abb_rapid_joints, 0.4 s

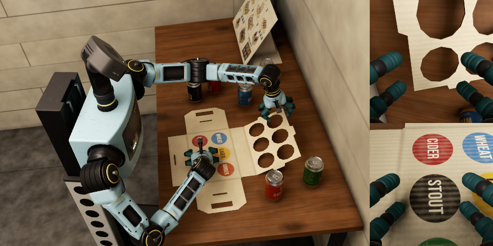R joints 23 17 -56 104 -114 62 -138, 320 137 26, -16 79 -59, 98 20 0, 64, tips 19 -40 124, 19 40 124, -19 41 124, -19 -39 123. L joints 66 32 -50 68 -127 95 -145, 627 268 128, 21 4 -98, -96 -20 -21, 57, tips 19 37 119, 19 -37 119, -19 -36 119, -19 37 119. Torso joints 632. Base. Camera 514 -933 1353, -15 67 -72, 99 12 -9
T_ROB_R: MoveAbsJ [22.5,16.7,-56.2,103.9,-113.7,62.0,-138.2], vmax, fine, tool0;
T_ROB_R: g_MoveTo 63.6;
T_ROB_R: Set_thumb [18.6,-40.2,123.7];
T_ROB_R: Set_index [18.6,39.6,123.9];
T_ROB_R: Set_middle [-18.6,41.0,123.5];
T_ROB_R: Set_ring [-18.6,-39.1,123.4];
T_ROB_L: MoveAbsJ [65.9,31.8,-49.9,68.3,-127.0,95.4,-144.6], vmax, fine, tool0;
T_ROB_L: g_MoveTo 57.3;
T_ROB_L: Set_thumb [18.7,36.9,119.4];
T_ROB_L: Set_index [18.6,-36.6,118.7];
T_ROB_L: Set_middle [-18.6,-36.2,118.5];
T_ROB_L: Set_ring [-18.6,37.0,118.8];
Set_torso [632.4];
Set_base [0.0,0.0,0.0];

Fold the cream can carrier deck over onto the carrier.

T_ROB_R: MoveAbsJ [22.4,16.7,-56.4,103.3,-113.6,61.9,-138.7], vmax, fine, tool0;
T_ROB_R: g_MoveTo 64.0;
T_ROB_R: Set_thumb [18.6,-40.5,123.3];
T_ROB_R: Set_index [18.6,39.7,123.6];
T_ROB_R: Set_middle [-18.6,39.5,124.0];
T_ROB_R: Set_ring [-18.6,-41.1,124.4];
T_ROB_L: MoveAbsJ [66.3,28.9,-51.1,60.5,-127.7,91.8,-147.3], vmax, fine, tool0;
T_ROB_L: g_MoveTo 57.7;
T_ROB_L: Set_index [18.6,-36.5,118.8];
T_ROB_L: Set_middle [-18.6,-36.5,118.6];
T_ROB_L: Set_ring [-18.6,37.4,118.8];
Set_base [0.2,0.0,0.0];
